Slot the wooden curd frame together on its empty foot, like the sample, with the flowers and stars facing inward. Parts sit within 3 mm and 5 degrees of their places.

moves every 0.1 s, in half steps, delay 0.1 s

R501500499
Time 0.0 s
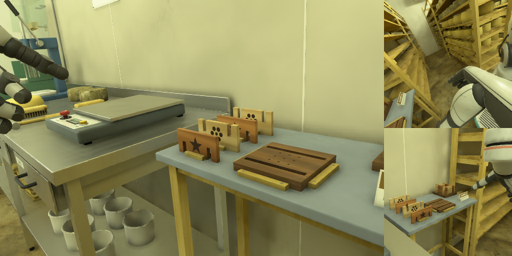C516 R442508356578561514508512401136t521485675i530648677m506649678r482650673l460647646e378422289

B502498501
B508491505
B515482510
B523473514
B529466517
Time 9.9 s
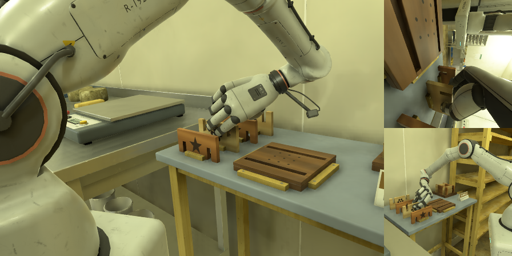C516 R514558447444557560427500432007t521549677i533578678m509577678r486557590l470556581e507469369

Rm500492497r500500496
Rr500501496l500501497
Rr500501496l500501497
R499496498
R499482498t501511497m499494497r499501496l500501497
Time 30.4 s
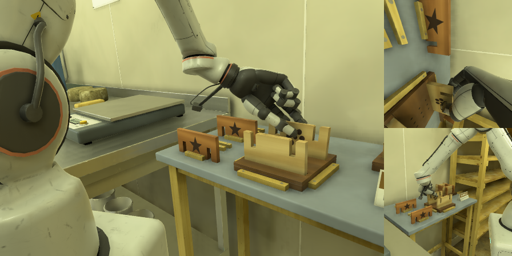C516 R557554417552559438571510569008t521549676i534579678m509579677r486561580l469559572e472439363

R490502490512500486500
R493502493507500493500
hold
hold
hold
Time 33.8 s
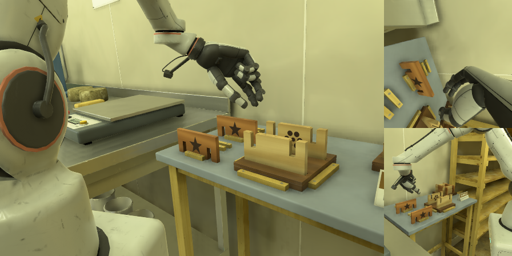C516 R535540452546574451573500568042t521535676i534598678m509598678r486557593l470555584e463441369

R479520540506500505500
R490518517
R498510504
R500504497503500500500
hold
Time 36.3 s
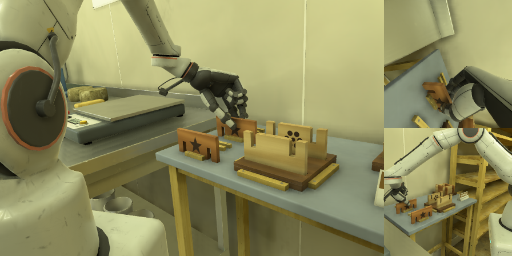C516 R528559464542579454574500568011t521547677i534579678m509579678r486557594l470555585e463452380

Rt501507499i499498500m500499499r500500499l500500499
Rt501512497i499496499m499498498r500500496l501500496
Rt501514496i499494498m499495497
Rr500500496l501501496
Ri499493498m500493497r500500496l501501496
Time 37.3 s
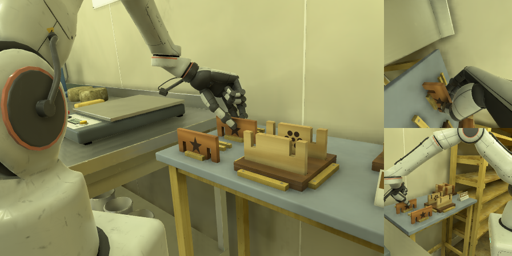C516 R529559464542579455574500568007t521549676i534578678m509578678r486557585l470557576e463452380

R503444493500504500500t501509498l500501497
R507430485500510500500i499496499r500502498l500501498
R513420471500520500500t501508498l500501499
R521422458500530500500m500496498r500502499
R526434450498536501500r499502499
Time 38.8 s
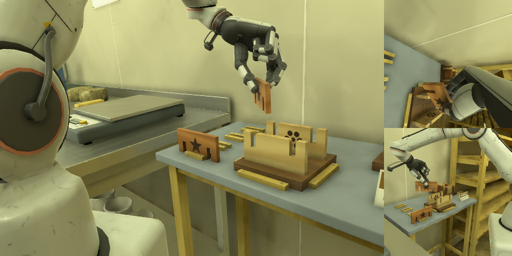C516 R542527430497580439600500495008t521549677i533578678m509578678r486561579l469559572e474447373

R527502441497538500500
R527502441498538501500
R527502439500538500500
R527506439497538500500
R526506437497538500500
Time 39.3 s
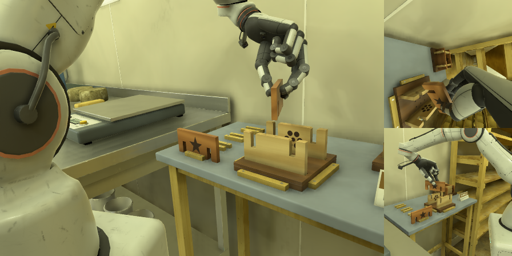C516 R548528415476580445592501460008t521549677i533578678m509578678r486561579l469559572e482450371

R526508437498538501500
R526510440498536501500
R520512449497530500500
R514512461497522500500
R506512478498512501500
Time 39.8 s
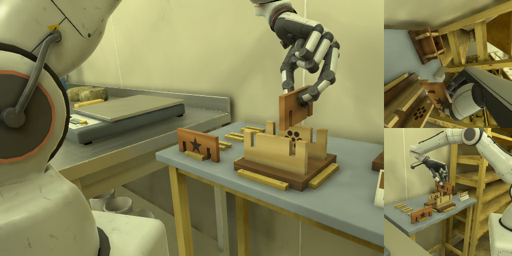C516 R555531400458579456573501432008t521549677i533578678m509578678r486561579l469559572e492453368

R503512488500506500500
R499508496
R498500497499500498500
R499498498
hold
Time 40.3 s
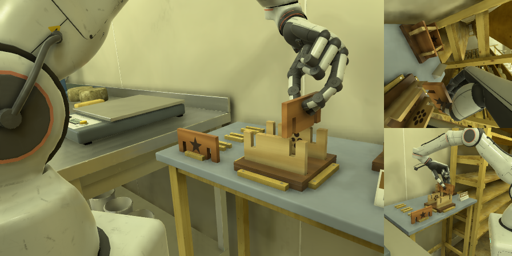C516 R556533397456579458569500427008t521549677i533578678m509578678r486561579l469559572e494454368

hold
hold
R504500499503500500500
R510502500506498501500
R509506499504498499500
R500508497
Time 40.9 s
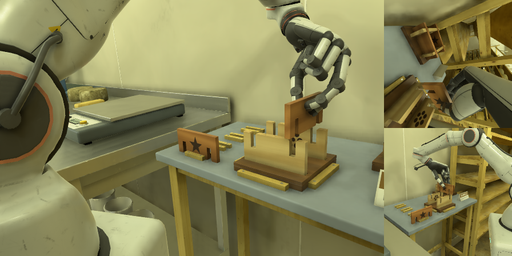C516 R557534397456580459569502428008t521549677i533578678m509578678r486561579l469559572e495454367

R498518497
R499528498
R499534498
R499534498
R499528498
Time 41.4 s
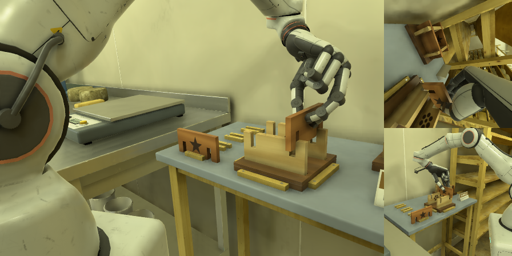C516 R557541397456580459570502428008t521549677i533578678m509578678r486561579l469559572e496456368

R499524498
R497524500
R499528498
R499530498
R499528498
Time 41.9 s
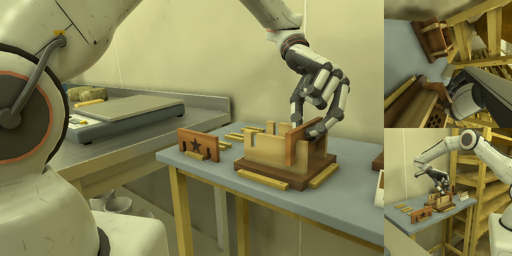C516 R557549397456580459569502428008t521549677i533578678m509578678r486561579l469559572e497458370

R499520498502500499500
R499512498
R499504498
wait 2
Rt500504499i500498499m500498499
Rt501500500i500501500m500499500
Rt500499500m500501500
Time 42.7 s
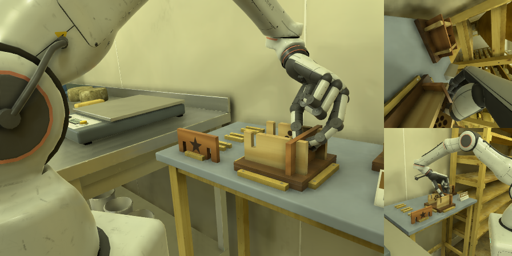C516 R557554397456581460569502428008t521548677i533578678m509578678r486561579l469559572e497460370

Rt500499500i500502500m500502500
R499500498t500498500i500502500m500503500
Rt500497500i500503500m500503500
Rt500495500i500508500m500508500r500498505l501498503
Rt500498500l501496505
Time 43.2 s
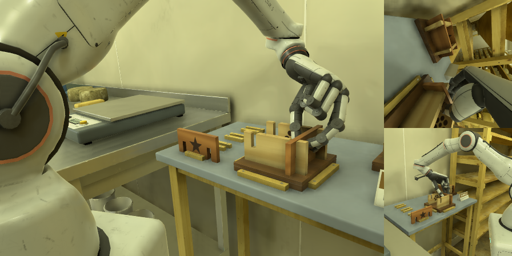C516 R557554397456580460569502428014t521545677i533581678m509581678r486561579l469559572e498460370

Rt501501500r500497509l501497507
Ri500501500r500499506
Rr500500505
Rr500500503l501500502
Rr500500503l501500502
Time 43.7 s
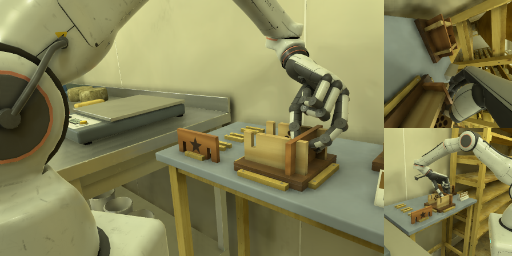C516 R557554397456581460569502428022t521544677i533588678m509588678r486558589l469556580e497460370

Rr500500503l500500502
Rr500499502l500500503
R499490498t500497500i500503500m500504500r500499502
R499474498
R494454502500498500500t500496500i500504500m500504500
R485438506500492500500t500492500i500508500m500508500
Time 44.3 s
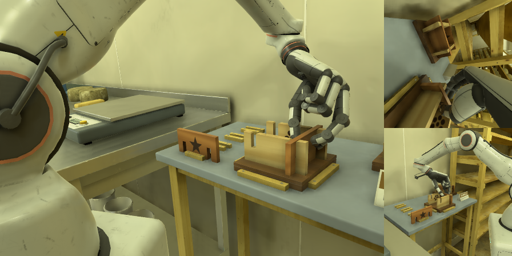C516 R557550397456581460570502428027t521542677i533590678m509591678r486557594l469555584e497459370

R472438515500482500500
R457446526498470501500
R447458533498464501500
R444466535498462501500
R444476535500462500500
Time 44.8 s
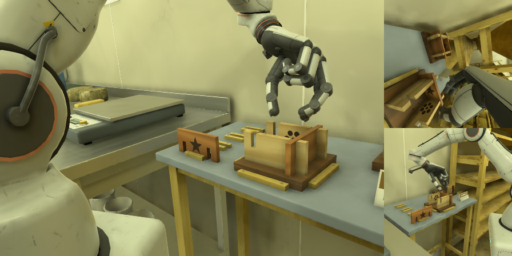C516 R548536403467580450585502447042t521535677i533598678m509599678r486557594l469555584e486449367

R446482534500464500500
R444486532500464500500
R444488532500464500500
R445492530500464500500
R443494531500464500500
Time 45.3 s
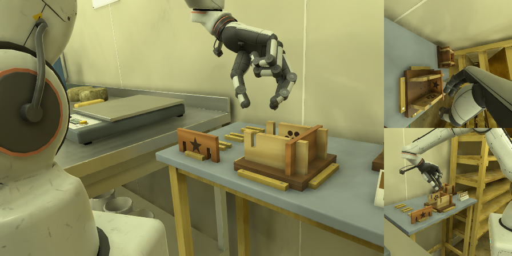C516 R535532411485580441597501477042t521535677i533598678m509599678r486557594l469555584e472440364

R443496531500464500500
R446498531500464500500
R448502530501464502500
R445504530501462502500
R445506527502464499500
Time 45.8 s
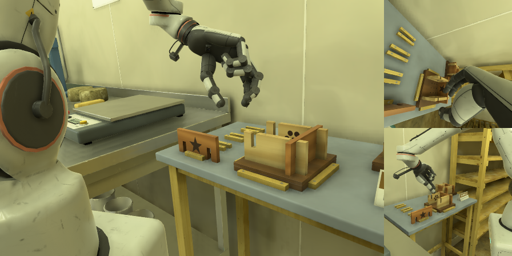C516 R520532421509579439599501516042t521535677i533598678m509599678r486557594l469555584e462435360

R447506528502464499500
R447510528501464502500
R445514527501462502500
R447520526501464502500
R447528526501464502500
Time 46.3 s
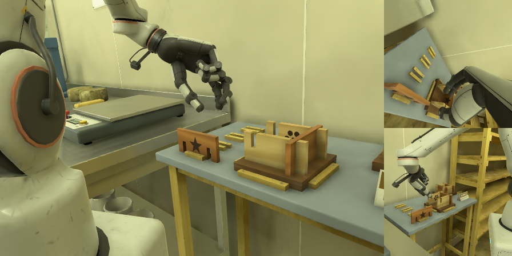C516 R506536430531578446587500550042t521535677i533598678m509599678r486557594l469555584e454431355

R455534523503470500500
R469538515503478500500
R485532506501488502500
R496520501501496502500
R502508499
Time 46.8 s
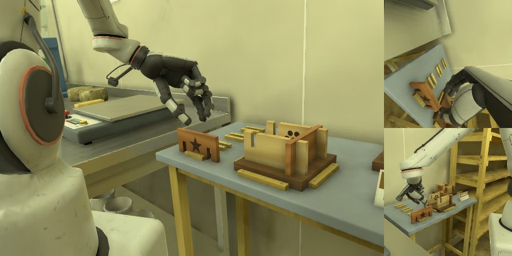C516 R497545435542578454574500568042t521535677i533598678m509599678r486557594l469555584e450431355

hold
hold
hold
R500512497t500504500i500499500m500499500
R500526497t500507498i500497499m500497499r500500498l501500499
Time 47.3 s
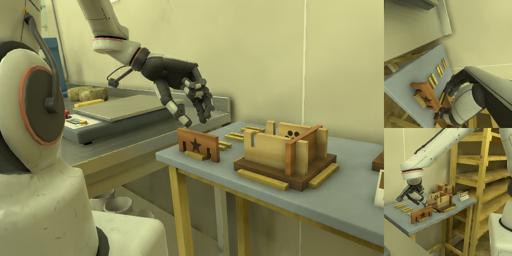C516 R497546435542579454574500568042t521535677i533598678m509599678r486557594l469555584e450431355

R500536497t500504500i500498500m500498500r499500500l501500500
R500538497t500504500i500496500m500495500r500500501
R500538497r500500501l500500501
R500532497t500504500i500495500m500495500
R500524497t500504500i500495500m500495500
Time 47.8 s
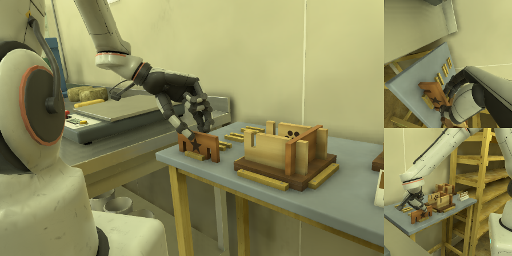C516 R497556435542578454574500567030t521542677i533593678m509593678r486557594l470555584e450434360

R500514497t500504500i500495500m500495500
R500506497t500504500i500495500m500495500
R500502497t500504500i500495500m500495500
Rt500504500i500495500m500495500
Rt500504500i500495500m500495500
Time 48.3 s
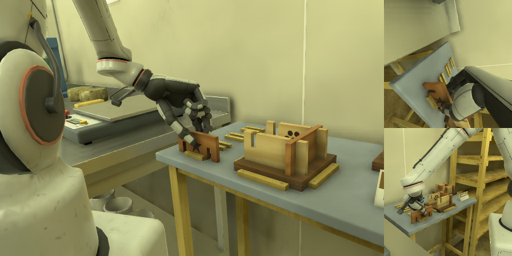C516 R497559435542579454574500567015t522548677i533585678m509585678r486557594l470555585e450435363

Rt500504500i500495500m500495500
Rt500504500i500495500m500495500
Rt500501499i500499499m500499499
Rt500506498i500498499m499498499r500500498l501500499
Rt501512496i499496498m499496497r500500496l501500496
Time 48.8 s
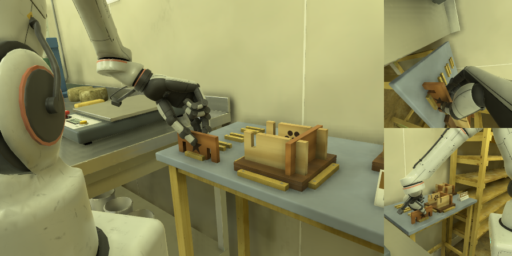C516 R497559435542579454574500567010t522550677i534581678m509581678r486557594l470555585e450435363

Rt501513496i499494498m499494497r500500496
R500494497i499495498r500500496l501501496
R500482497t501510497m500495498r500500496l501501496
R500466497500498500500t500509498r500500496
R505446497500494500500t500508498m500496499r500501496l500501497
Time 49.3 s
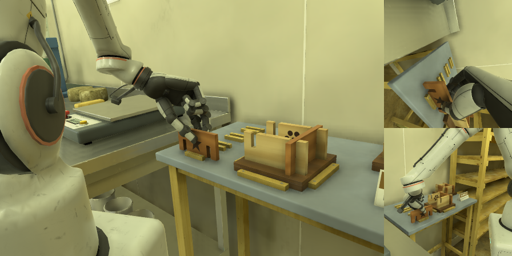C516 R497557435542579454574500568007t522552676i534581678m509580678r486557588l470556578e450435362

R508432494498488501500i499496499r500501496l500501497
R515428490497478502500r500501496l500501497
R520432486497468502500t500508498r499501496l500501497
R524444483498464501500t500507498
R523456481498464501500r499502498l500501498
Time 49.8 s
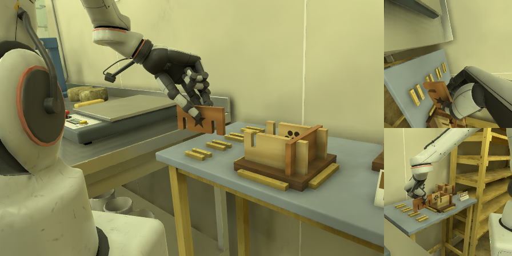C516 R501539433550578462558502581008t522551677i534581678m509581678r486558581l469558574e451427346

R523466481500466500500l500501499
R526470481502466499500m500497498r500502499
R528474480502464499500r500502499
R529476479503464498500
R531480478504464499500
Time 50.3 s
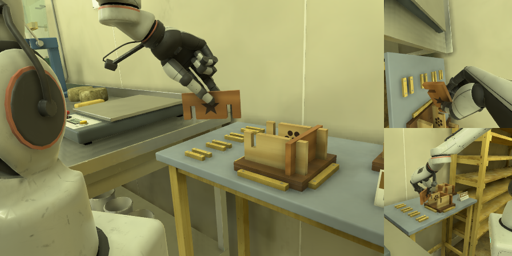C516 R509531430560577481527502596008t522551677i534581678m509581678r486561580l469559572e451422325

R533486477504466499500
R535490477504466499500
R534494478502468499500
R534496478502470499500
R535498480502470499500
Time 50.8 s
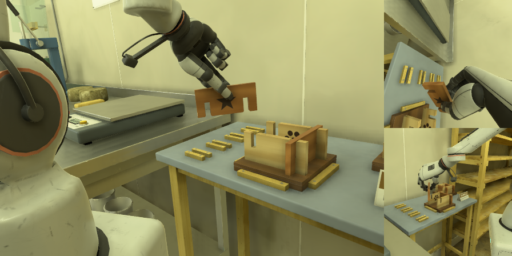C516 R518528425564577504495499600008t522551677i534581678m509581678r486561580l469559572e448422310

R536500479500470500500
R536500482500470503500
R536504482500470503500
R535506480498470501500
R536506482498468501500
